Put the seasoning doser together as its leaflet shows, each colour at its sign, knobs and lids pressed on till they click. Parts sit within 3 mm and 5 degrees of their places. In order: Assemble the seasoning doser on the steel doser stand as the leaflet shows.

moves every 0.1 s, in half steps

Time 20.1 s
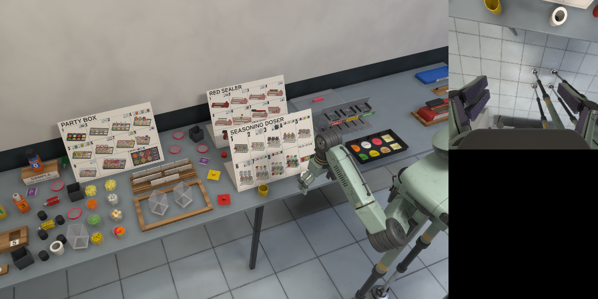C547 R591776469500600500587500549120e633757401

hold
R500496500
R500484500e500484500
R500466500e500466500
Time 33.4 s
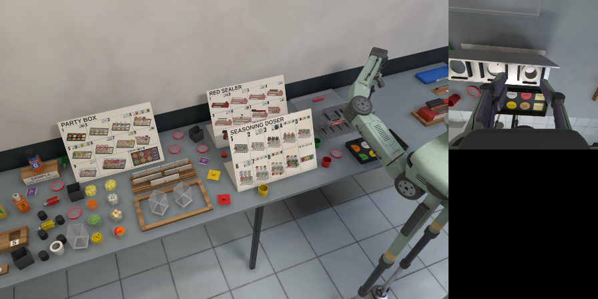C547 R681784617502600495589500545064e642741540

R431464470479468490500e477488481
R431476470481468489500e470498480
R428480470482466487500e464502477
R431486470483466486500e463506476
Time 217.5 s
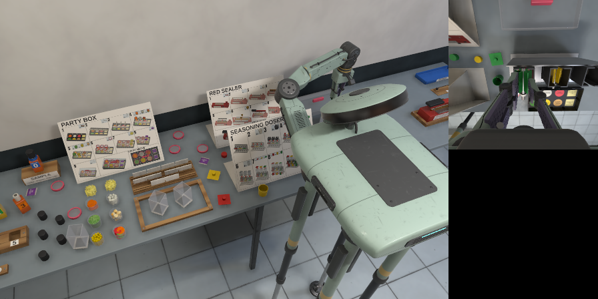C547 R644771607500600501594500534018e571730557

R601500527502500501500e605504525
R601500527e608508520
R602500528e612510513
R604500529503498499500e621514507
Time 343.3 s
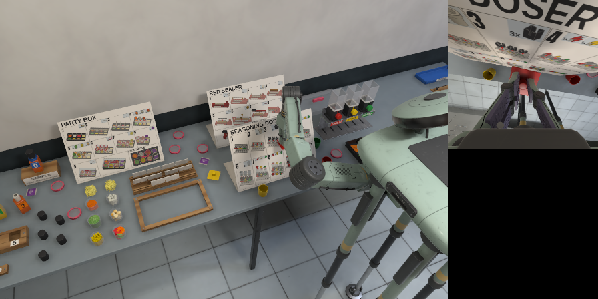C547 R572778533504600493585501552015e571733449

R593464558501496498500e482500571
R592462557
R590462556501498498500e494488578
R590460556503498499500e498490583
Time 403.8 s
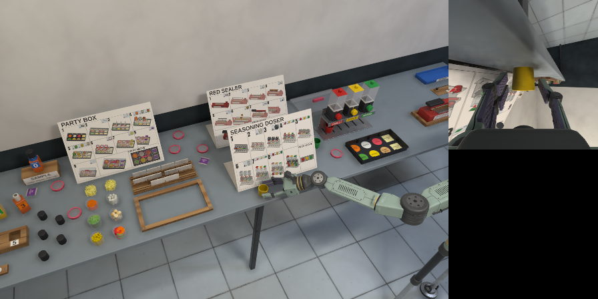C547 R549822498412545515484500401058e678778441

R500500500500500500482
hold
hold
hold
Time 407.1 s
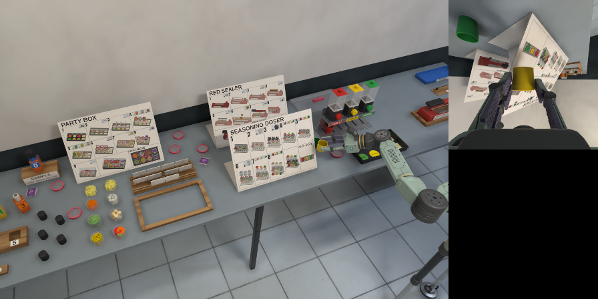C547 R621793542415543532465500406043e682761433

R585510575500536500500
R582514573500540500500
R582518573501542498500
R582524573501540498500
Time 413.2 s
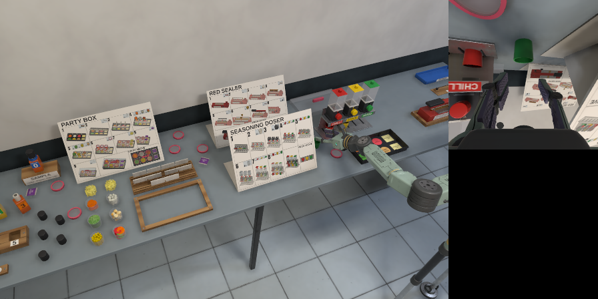C547 R625807569448545572419500442058e679755440

R494512510
R488526519
R488542519
R493546512
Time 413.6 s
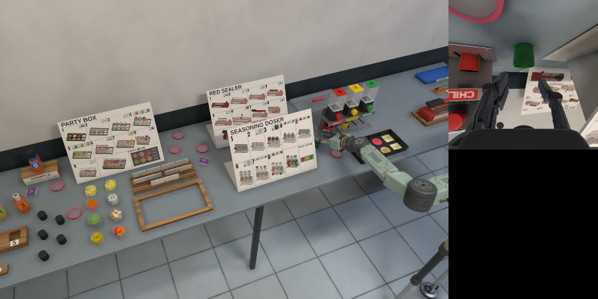C547 R623812572448546572419500442058e677760443

R497546505
R499542502
R500534500
R500524500
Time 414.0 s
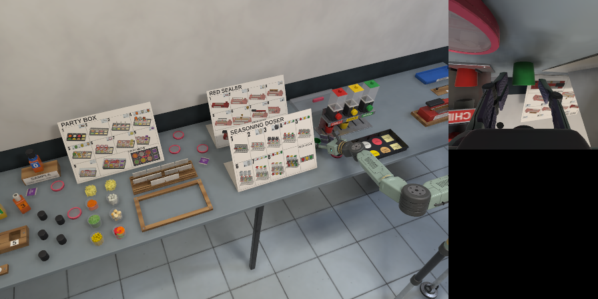C547 R622821573448545572419500442058e676768444

hold
R500504500
hold
R500500500500500500482
hold
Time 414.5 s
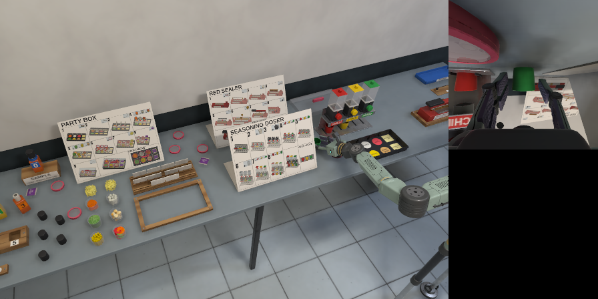C547 R622823573448545572419500442058e676770444

hold
hold
hold
hold
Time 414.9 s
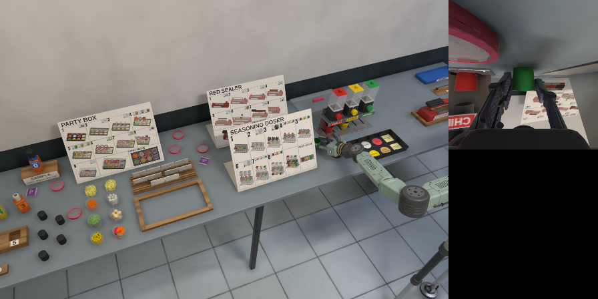C547 R622822573448545572419500442044e676770444

R500492500
R500478500
R500464500e501474498
R500454500
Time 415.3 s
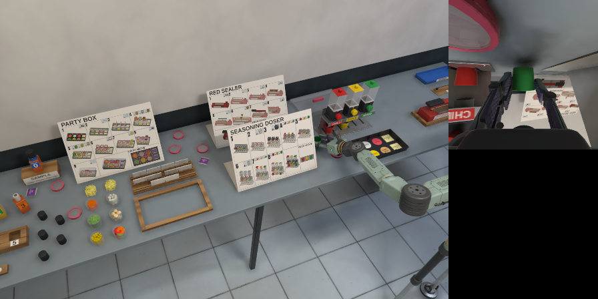C547 R622818573448545572419500442044e676766444

R500456500
R500468500
R500482500
R500492500
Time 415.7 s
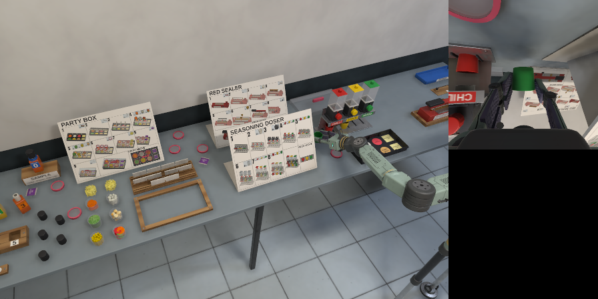C547 R622811573448545572419500442044e677760444

hold
hold
hold
R521494501498502499500
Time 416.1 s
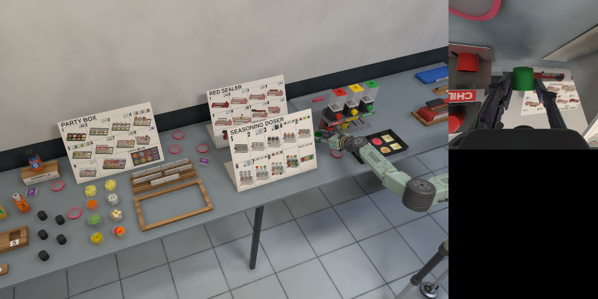C547 R623811573448546572419500442044e677760444

R547486504497504498500
R578486507495504497500
R600494511493506496500
R610502520493508496500
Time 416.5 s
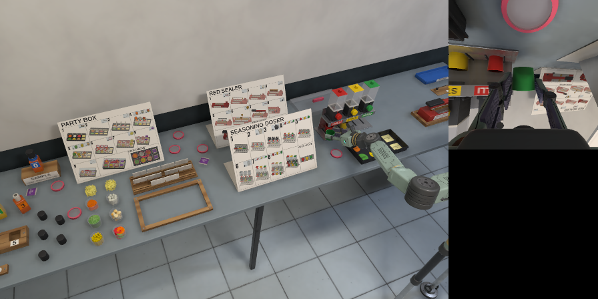C547 R641809575452549573416500445044e678755443

R610504532495508497500
R606506541498506499500e484528537
R608508547500506500500e480538547
R604510549502508501500
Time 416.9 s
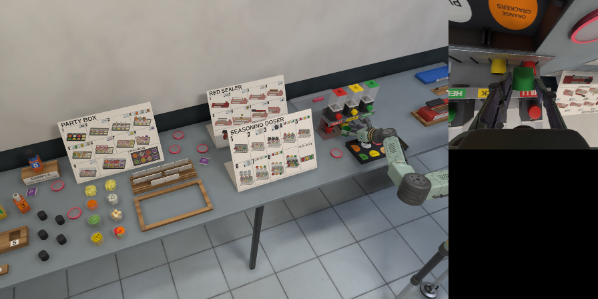C547 R663810584456551574414500449044e675759450

R602508548503508502500
R605512548504512500500
R606514546506516502500
R598520543506518502500
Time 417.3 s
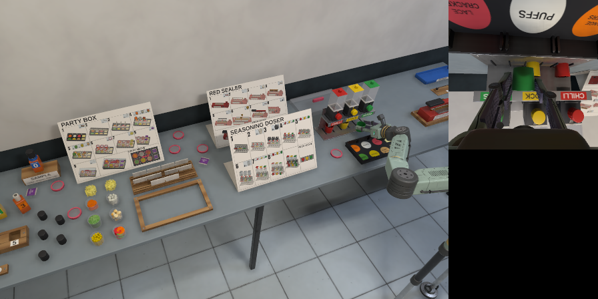C547 R685813594462547580410500457044e671766463

R583524541505518503500
R554524534503512502500
R524520525503506499500
R506512513
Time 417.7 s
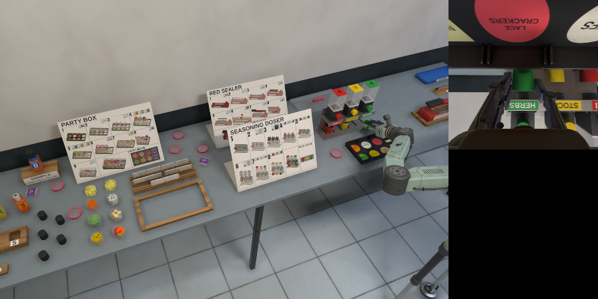C547 R694818601468545583407500464044e670773472

R500504504500502500500
hold
hold
hold
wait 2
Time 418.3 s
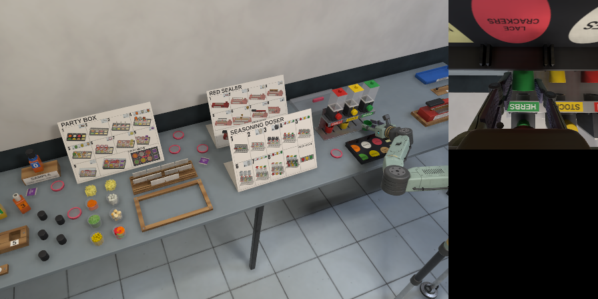C547 R694818601468545583406500465044e670774472

R495502516
R489506533
R485510543
R486510545
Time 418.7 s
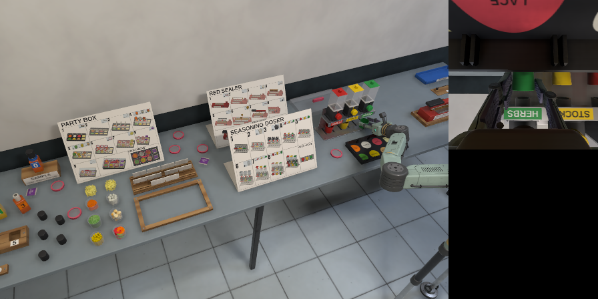C547 R692819608468545583407500464044e670774477

R484508547
R484508544
R489508533
R493508519
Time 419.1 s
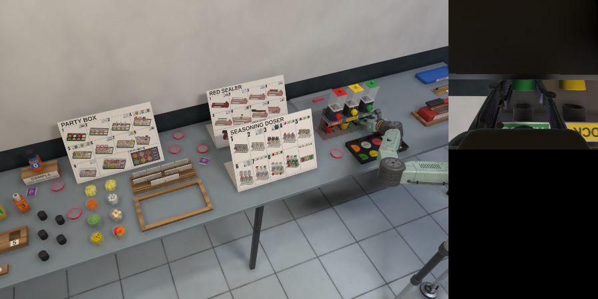C547 R689821616468545583407500465044e671775484

R497504508
hold
hold
R500502500500500500510
hold
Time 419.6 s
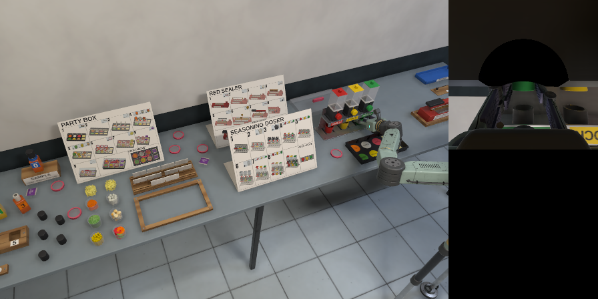C547 R688821617468545583407500464044e671776485

hold
hold
hold
hold
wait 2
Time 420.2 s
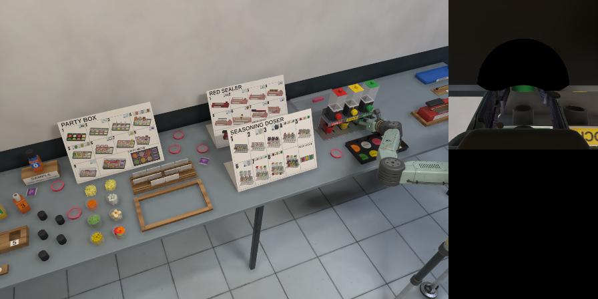C547 R688822617468545583407500464054e671776485

R505496484
R511494467
R516492453
R518488445500498500526
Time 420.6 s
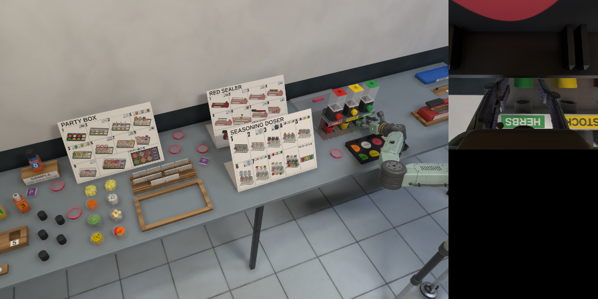C547 R691820609468545583407500464054e670775480

R521472440
R521454440500500500500e498474447
R520438446
R517430454
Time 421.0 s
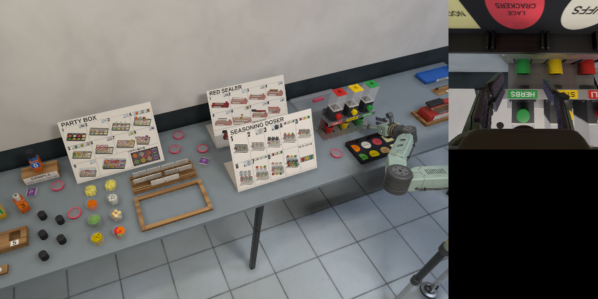C547 R696810597468545583407500464077e670770470

R515428462
R511436467
R508454477
R506472487
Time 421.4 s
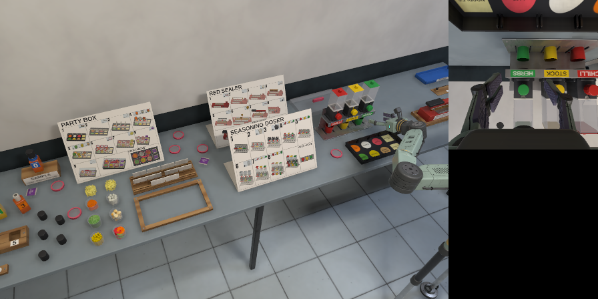C547 R698798591468545583407500464080e672759463

R503486495
hold
hold
hold
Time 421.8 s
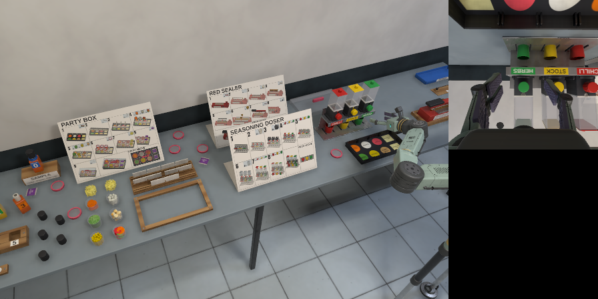C547 R698797591468545583407500464080e672757463

hold
hold
hold
hold
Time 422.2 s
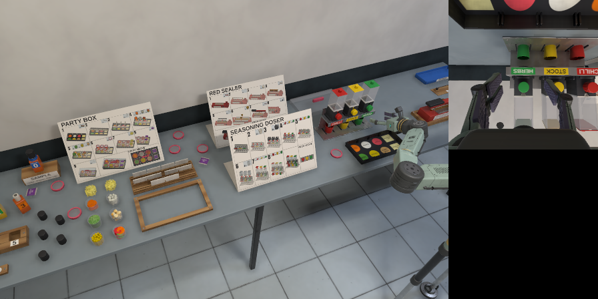C547 R698797591468545583407500464080e672757463

hold
hold
hold
hold
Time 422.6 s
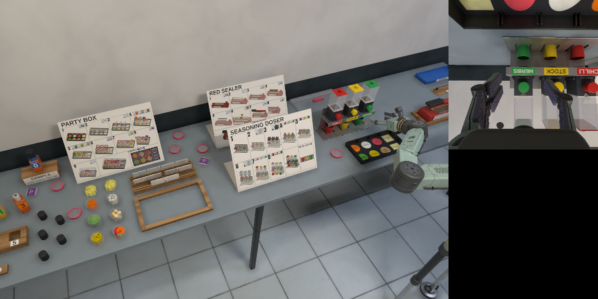C547 R698797591468545583407500464080e672757463

done
